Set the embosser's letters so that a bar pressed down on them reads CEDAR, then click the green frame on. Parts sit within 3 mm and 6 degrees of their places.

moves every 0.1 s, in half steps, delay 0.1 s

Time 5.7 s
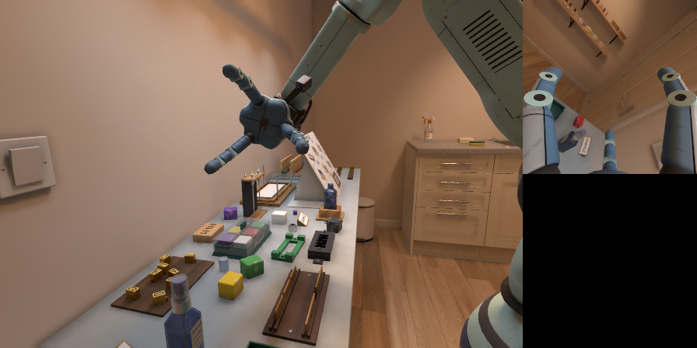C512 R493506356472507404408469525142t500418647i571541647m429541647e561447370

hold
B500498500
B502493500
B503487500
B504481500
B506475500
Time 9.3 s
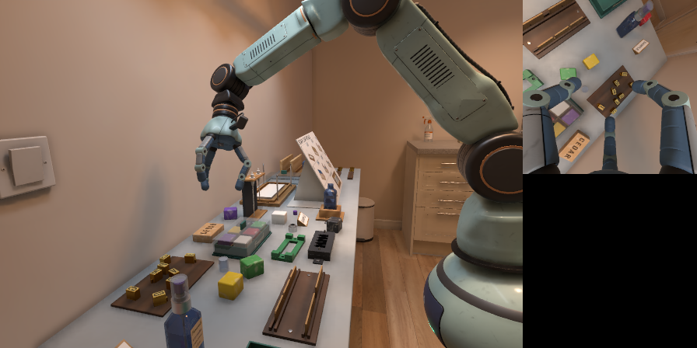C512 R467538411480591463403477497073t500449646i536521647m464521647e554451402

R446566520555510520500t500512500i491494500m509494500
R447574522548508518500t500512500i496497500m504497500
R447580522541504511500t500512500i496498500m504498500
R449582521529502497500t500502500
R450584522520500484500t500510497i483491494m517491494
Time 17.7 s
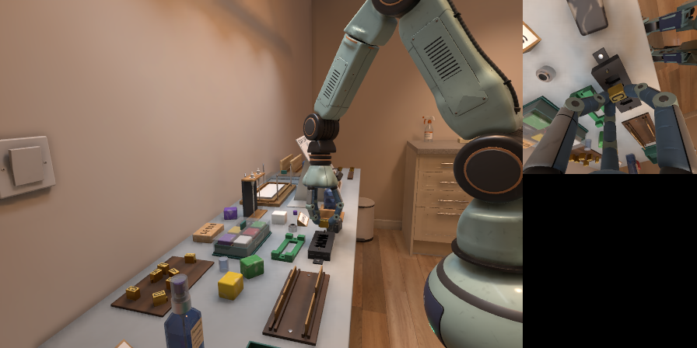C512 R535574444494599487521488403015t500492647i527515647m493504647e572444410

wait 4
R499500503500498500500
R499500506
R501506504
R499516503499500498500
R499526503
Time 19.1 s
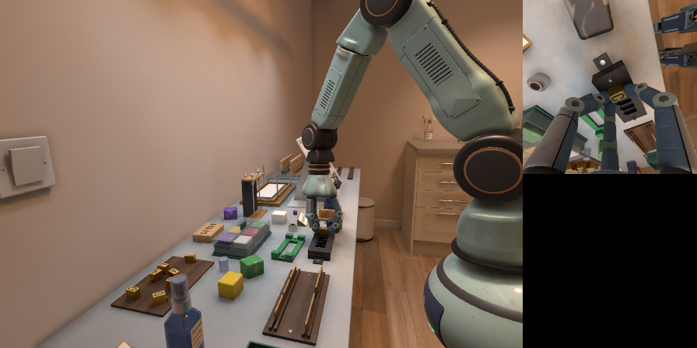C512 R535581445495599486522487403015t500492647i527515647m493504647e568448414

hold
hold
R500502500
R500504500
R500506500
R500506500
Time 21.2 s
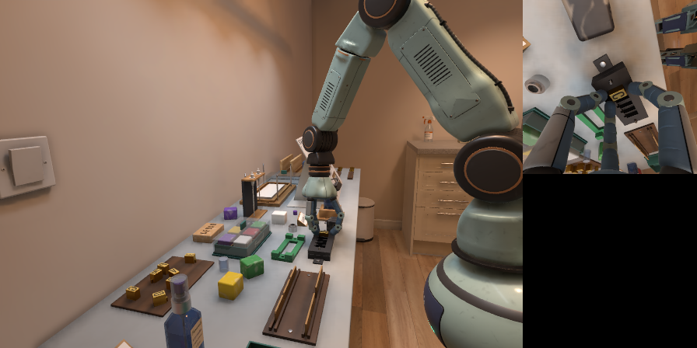C512 R535582446495599486522488403024t500488647i533519647m491505647e568448415

hold
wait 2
R499480498
R493456497500500500500
R474436494504500502500i501500500m500501500
R449428486506498505500
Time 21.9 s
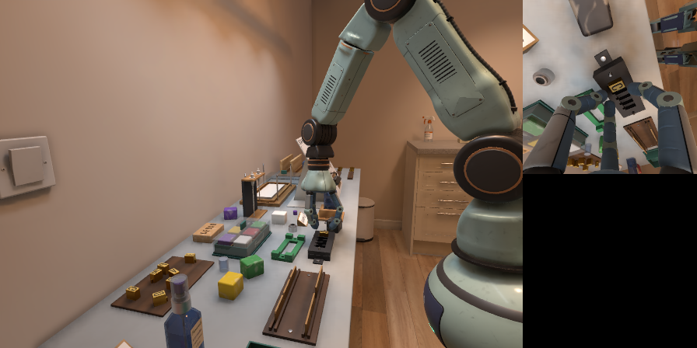C512 R532573445494599488521489403024t500487648i533519647m491505647e571445410

R422438478511498512500m499501500
R403458472517496518500i501501500
R394476469519496524500
R388486468517496525500
R389492469512496518500
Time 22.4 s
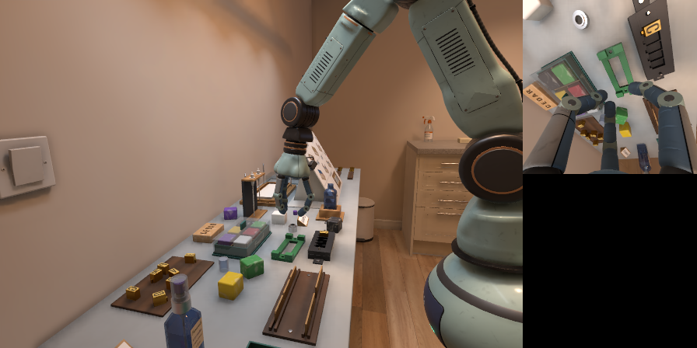C512 R506562438478598501525507403026t500487648i534520647m490506647e571442400

R386498469508494512500
R385502470505494507500
R385504470503494501500
R382506469500494490500
R383512471496494481500
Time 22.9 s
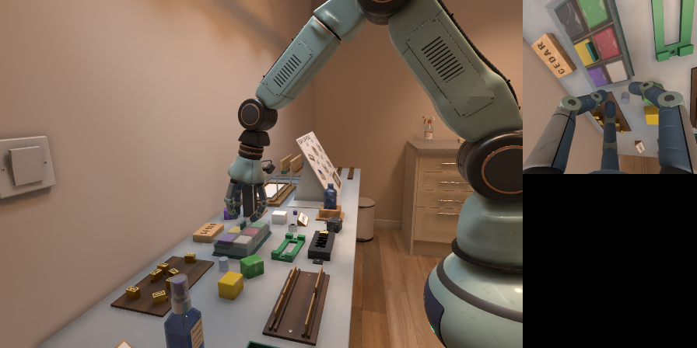C512 R474562429477597504530511405026t500487648i534520647m490506647e554451401

R384522473495494475500
R390532474495494472500
R407546477497496478500
R426558480500498486500
R456554489
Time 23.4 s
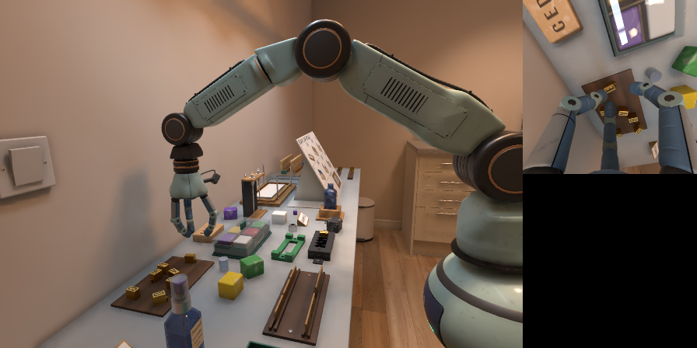C512 R448573422500600500535500406026t500487648i534520647m490506647e527480402

R482544495500500500500
R497524499
hold
hold
hold
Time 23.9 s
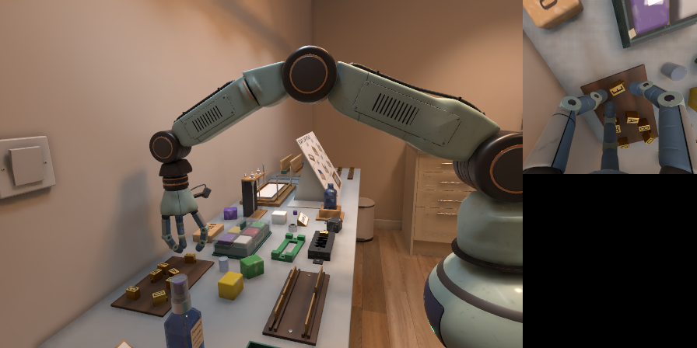C512 R446579421500600500535500406026t500487648i534520647m490506647e524485402

hold
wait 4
R497512499500498500500
R497524499500496500500
R499528498
R500522500
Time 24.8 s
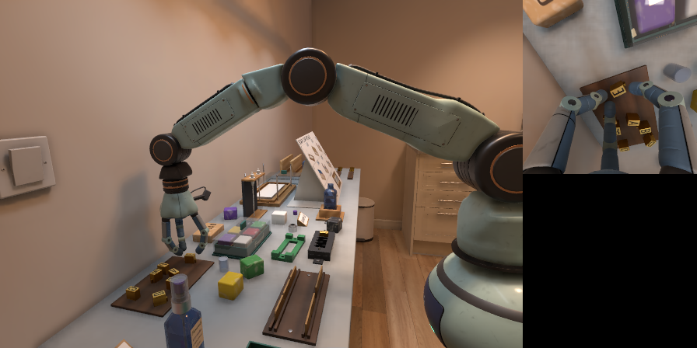C512 R446582421500600500537500407026t500487648i534520647m490506647e523487402

hold
hold
R500500500
hold
Rt500504500i492495500m503498500
Rt500504499m503498499
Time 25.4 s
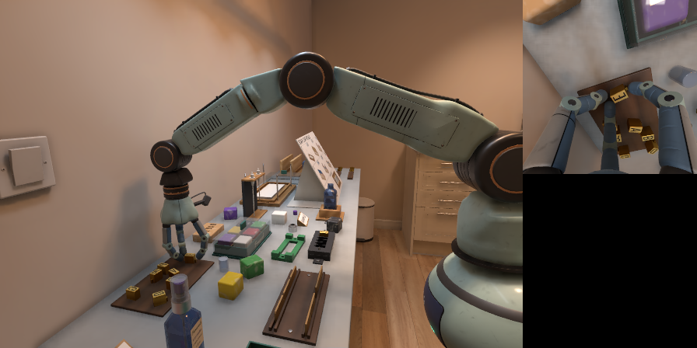C512 R446584421500600500537500407024t500488648i533519647m490506647e523487402

Rt500504499
Ri495497499
Rt500502499i493496498m503499499
Rt500503498i491496497m504499499
Rt500504498i490495497m505499499
Rt500505497i489494496m506499498
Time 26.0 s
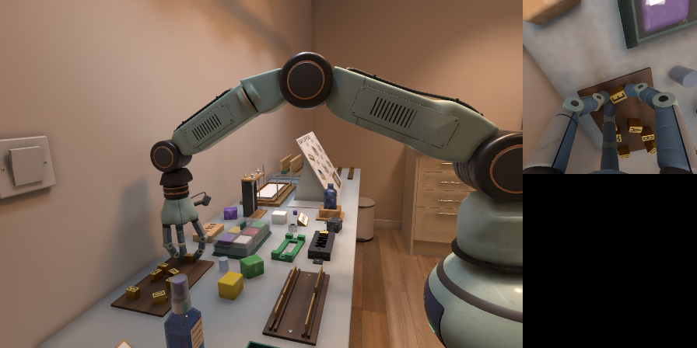C512 R446584421500600500537500407016t500491647i527516647m492504647e523487402

Rt500506498i489493496
Rt500506497i488492495m506500497
hold
hold
R500476500
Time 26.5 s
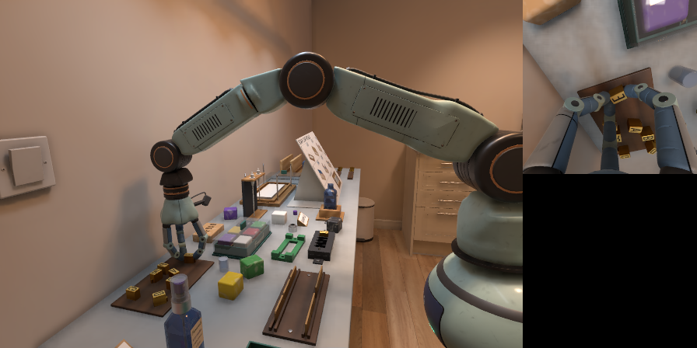C512 R446584421500600500537500407015t500492646i527516647m493504647e523487402

R506452501500504500500
R525428505499518503500
R547420509502536506500
R564434512503556512500
R574454512502570518500
